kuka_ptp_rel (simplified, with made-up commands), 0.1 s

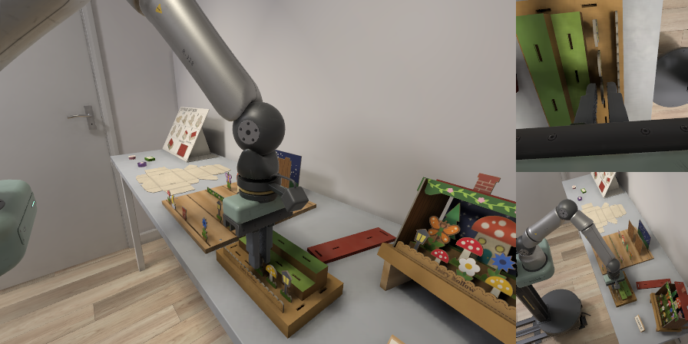R joints 15 47 -27 102 32 39 30, 465 -307 46, 0 0 -100, -100 1 0, 13. Torso joints 554. Base. Camera 251 -586 315, 58 76 -30, 80 -61 -1

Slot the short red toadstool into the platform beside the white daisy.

PTP_REL {A1 -0.87, A2 -1.35, A3 -0.72, A4 0.29, A5 -0.78, A6 1.08, A7 0.85}
